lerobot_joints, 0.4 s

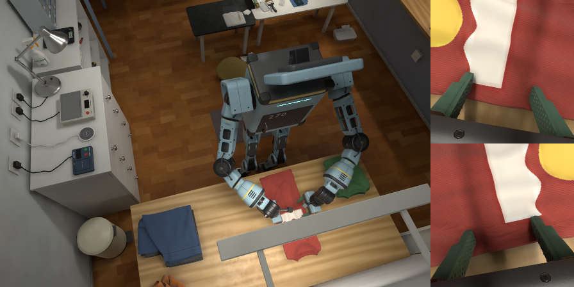R joints 54 24 -62 70 68 -70 -55, 494 -118 800, 0 35 -94, 100 0 0, 73. L joints 68 14 -88 63 80 -58 -44, 494 24 798, 1 -34 -94, -100 0 -1, 73. Torso joints 516. Base. Camera 753 -526 2414, -43 10 -90, 24 97 -1
{"right_j1.pos": 54.3, "right_j2.pos": 23.9, "right_j3.pos": -61.9, "right_j4.pos": 70.2, "right_j5.pos": 67.8, "right_j6.pos": -70.5, "right_j7.pos": -55.1, "right_grip.pos": 66, "left_j1.pos": 68.2, "left_j2.pos": 14.4, "left_j3.pos": -87.8, "left_j4.pos": 63.3, "left_j5.pos": 79.9, "left_j6.pos": -57.8, "left_j7.pos": -43.9, "left_grip.pos": 67, "t1.pos": 516.1, "forward.pos": 0.0, "left.pos": 0.0, "turn_left.pos": 0.0}

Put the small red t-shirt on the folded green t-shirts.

{"right_j1.pos": 54.2, "right_j2.pos": 23.2, "right_j3.pos": -62.0, "right_j4.pos": 69.0, "right_j5.pos": 67.6, "right_j6.pos": -69.8, "right_j7.pos": -55.6, "right_grip.pos": 69, "left_j1.pos": 68.1, "left_j2.pos": 14.0, "left_j3.pos": -87.8, "left_j4.pos": 62.7, "left_j5.pos": 79.8, "left_j6.pos": -57.6, "left_j7.pos": -44.2, "left_grip.pos": 69, "t1.pos": 515.3, "forward.pos": 0.1, "left.pos": 0.0, "turn_left.pos": 0.0}
